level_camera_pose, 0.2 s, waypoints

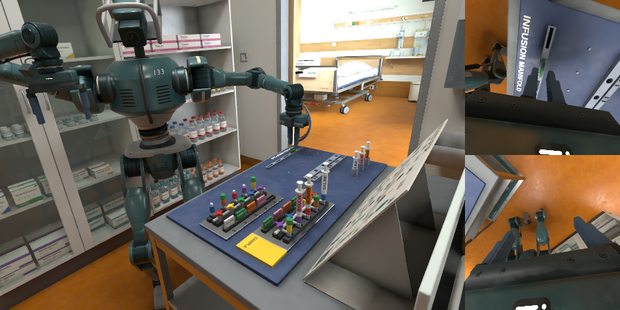R -483 153 754, 0 100 0, -97 0 -23, 110. L 230 396 1097, 0 100 0, 73 0 -68, 17. Base. Camera 465, -3 37 93, 100 7 0
R379538438500600500403500477110 L558599524500600500573500432017 B500500500

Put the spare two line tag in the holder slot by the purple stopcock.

L558605524
